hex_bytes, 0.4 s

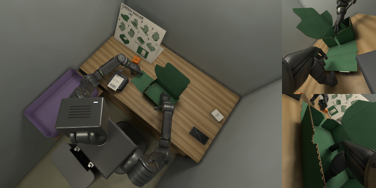R 171 1191 343, 1 100 3, 0 -3 100, 81, tips 13 -10 103, 20 88 104, 6 89 105, -8 34 56, -18 33 50. L -21 1178 550, 21 95 -22, -95 25 18, 28, tips 14 -12 90, 13 -68 92, 5 -37 63, -8 -34 56, -18 -33 50. Base. Camera 1223, 1 95 32, 100 -1 0

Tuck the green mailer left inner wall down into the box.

8008008008008008000007F27F78018008008008008008008008008008008008008727678B78647A6849A25800800800800800800800800800800800800800800800800800800
